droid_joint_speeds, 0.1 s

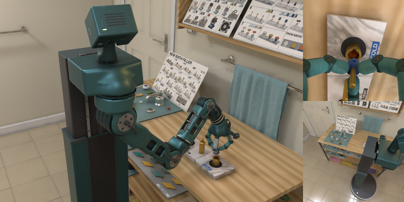R joints -97 37 100 -20 -100 -159, 55 498 95, 0 0 -100, -41 -91 0, 16, tips 0 -17 136, 14 8 135, -14 8 135. Torso joints 558. Base. Camera 918 -389 899, -77 48 -42, 52 85 1

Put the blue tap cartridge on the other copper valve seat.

[0.00, -0.11, -0.06, 0.01, 0.16, 0.06, 0.99, 0.000, 0.000, 0.000, 0.000, 0.000, 0.000, 0.000, 0.000, 0.000, 0.000, 0.000, 0.000, 0.00]
